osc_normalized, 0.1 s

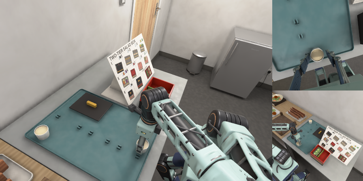R 291 97 58, 1 -10 -100, 0 -100 10, 69. Base. Camera 229 491 663, 24 -73 -64, -90 -41 12

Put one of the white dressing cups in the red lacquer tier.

[0.000, 0.000, 0.000, 0.000, 0.000, 0.000, 0.33, 0.000, 0.000, 0.000]
